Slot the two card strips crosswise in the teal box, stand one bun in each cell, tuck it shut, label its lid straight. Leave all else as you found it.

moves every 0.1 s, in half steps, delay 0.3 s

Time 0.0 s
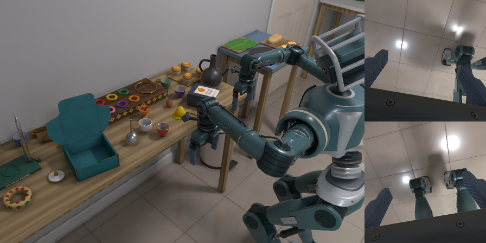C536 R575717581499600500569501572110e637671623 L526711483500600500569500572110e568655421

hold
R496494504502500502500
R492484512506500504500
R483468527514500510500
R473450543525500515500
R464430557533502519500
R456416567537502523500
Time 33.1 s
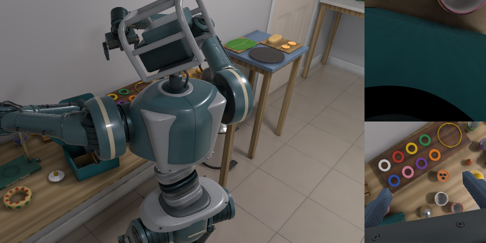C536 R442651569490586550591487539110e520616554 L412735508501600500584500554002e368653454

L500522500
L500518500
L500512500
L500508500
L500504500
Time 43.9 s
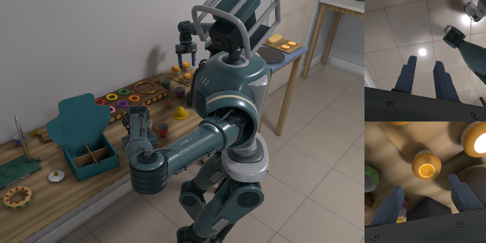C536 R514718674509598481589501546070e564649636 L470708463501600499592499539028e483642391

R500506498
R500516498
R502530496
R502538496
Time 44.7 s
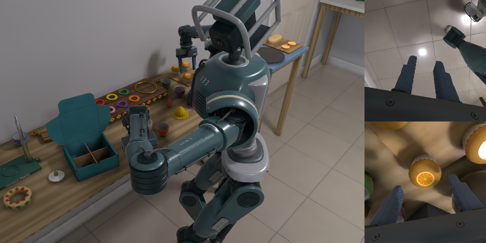C536 R515726673509598481589500546070e563649636 L470708463501600499592499539028e483642391

R502516498500500500497
R500510498
R500504500500500500497
hold
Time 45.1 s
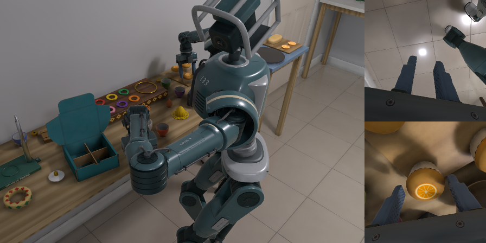C536 R515733672510598481589500546064e561649636 L470708463501600499592499539028e483642391

R500500500500500500497
hold
hold
hold
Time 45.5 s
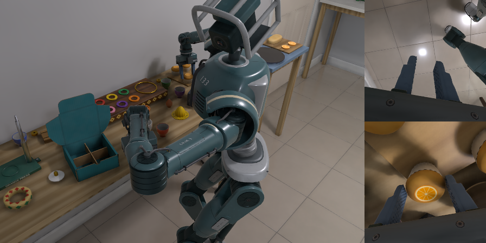C536 R515733672510598481589500546059e560649636 L470708463501600499592499539028e483642391

R500500500500500500497
R500500500500500500496
hold
hold
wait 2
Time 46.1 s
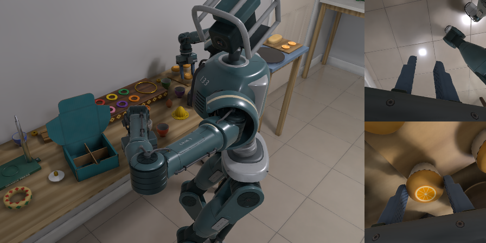C536 R515733672510598481589500546055e560649636 L470708463501600499592499539028e483642391

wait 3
R500496500
R500488500
R500472498
R496456492e524504493
R489442474500502500500
R481436455500506500500
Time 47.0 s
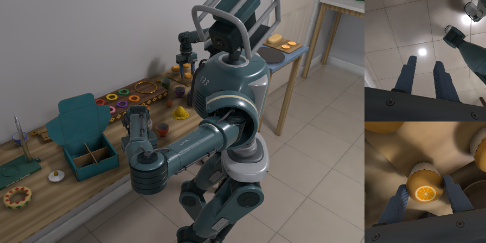C536 R515731672510598482589500546055e562649636 L470708463501600499592499539028e483642391

R472444427500508500500
R461454405500510500500
R454460391500512500500e512504496
R454464387500512500500e500506500
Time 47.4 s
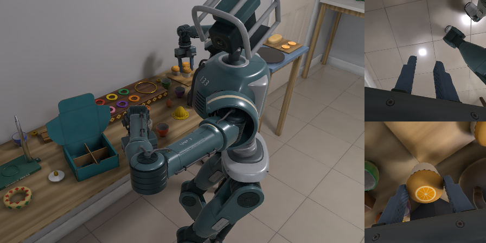C536 R511718663508598482590500543055e568649634 L470708463501600499592499539028e483642391

R452468383500512500500e486500504
R452472381498512500500e476500507
R452472381498512500500e466502509
R450472382498512500500
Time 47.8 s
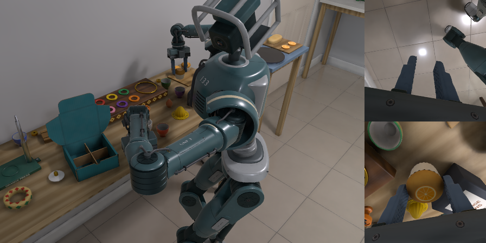C536 R500710639507598482594500535055e569649634 L470708463501600499592499539028e483642391

R450476382498512500500
R450478380498512500500
R452478379498512500500
R452480381500514500500
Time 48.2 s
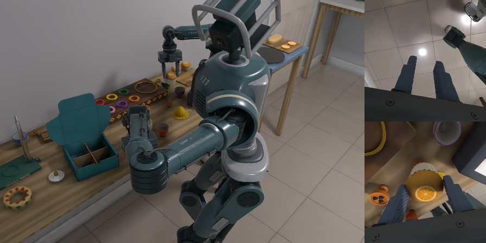C536 R489704614505598481596500527055e559649637 L470708463501600499592499539028e483641391

R450482382500514500500
R450484380498512502500
R450486380498512500500
R448488380498512500500
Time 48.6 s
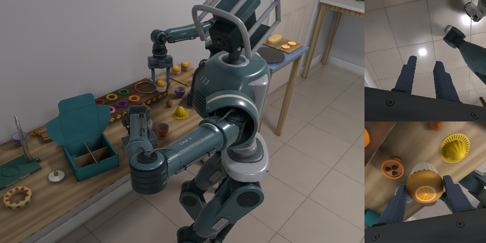C536 R477700589504598480598500518055e539646638 L470708463501600499592499539028e483641391

R446492382498514500500e379480456
R446494382500514502500
R444496382500512502500
R444502382498512502500
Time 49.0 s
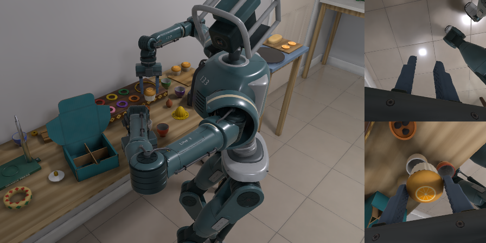C536 R466698564502598479600500509055e512643632 L470708463501600499592499539028e483642391

R440506384498514500500
R436510386498514500500e411496403
R432516390500512502500e423494398
R431520394500512502500
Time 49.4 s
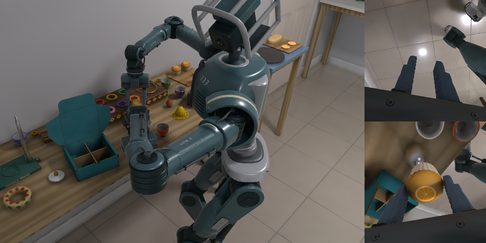C536 R453698539500598479600500500055e488641616 L470708463501600499592500539028e483642391

R425528398500512502500
R421532403498512502500
R415538409498514502500
R411542417500514502500
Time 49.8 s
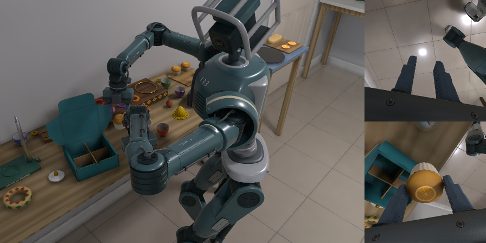C536 R438702516498598480600500491055e472642594 L470708463501600499592500539028e483642391

R416544431500512502500
R426538446498508502500
R445528466498506502500
R463518481500506502500
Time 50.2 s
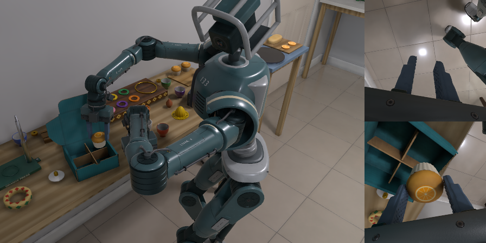C536 R420710498496598480598500482055e465649569 L470708463501600499592499539028e483642391

R480510495
R492504500
hold
hold
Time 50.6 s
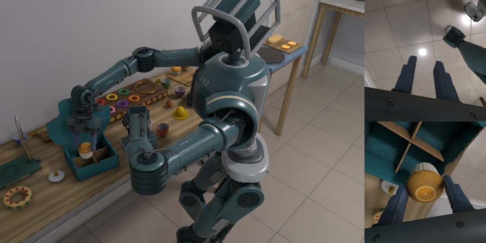C536 R412715493495598480598500478055e465652558 L470708463501600499592499539028e483642391

hold
hold
R498500502
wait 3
R498504500
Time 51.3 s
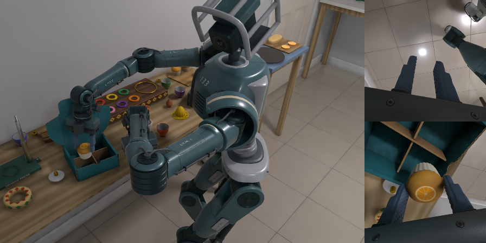C536 R411715493495598480598501478055e465652558 L470708463501600499592499539028e483642391

R496510498
R494522496
R492532494
R494540494
R494542496
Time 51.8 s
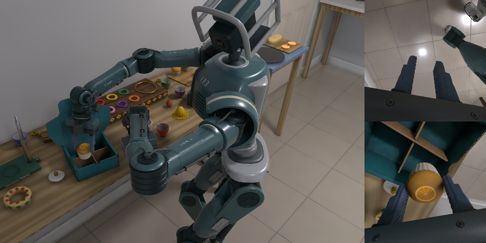C536 R410716493495598480598501478055e465654557 L470708463501600499592499539028e483642391

R496540496
R498538496
R500534496
R500530496
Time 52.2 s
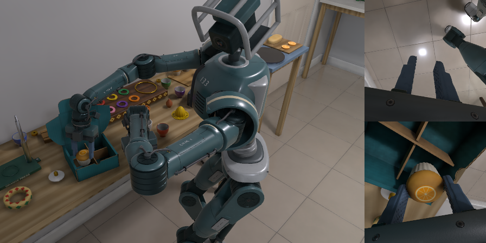C536 R409725492495598480598501478055e466659553 L470708463501600499592499539028e483642391

R500522498
R500516498
R500510498
R500506498498500500505
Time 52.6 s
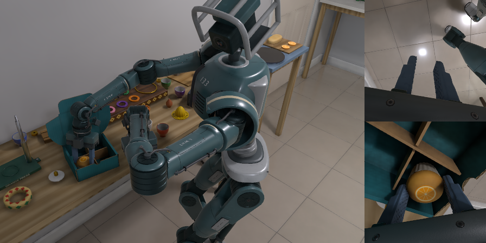C536 R409732492495598480598501478055e467662550 L470708463501600499592499539028e483642391

hold
hold
hold
hold
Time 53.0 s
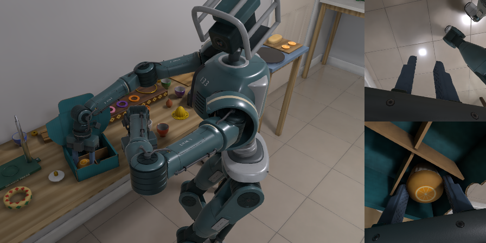C536 R409734491495598479598501478060e468663549 L470708463501600499592499539028e483642391

hold
R500494500
R500488502
R500478504
R502468506
R504454514
